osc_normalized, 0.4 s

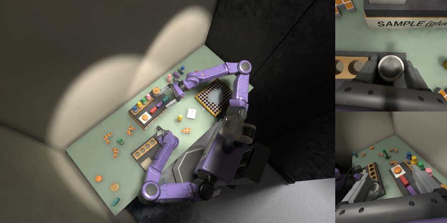R 498 -117 259, 48 75 -45, 80 -58 -11, 94. L 432 38 51, 46 -25 -85, -48 -88 0, 61. Base. Camera 264 386 1444, 14 -34 -93, -87 -48 5

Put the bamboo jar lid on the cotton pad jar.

[0.000, 0.000, 0.000, 0.000, 0.000, 0.000, -1.00, 0.013, 0.060, 0.207, 0.001, 0.002, 0.042, -0.31, 0.000, 0.000, 0.000]
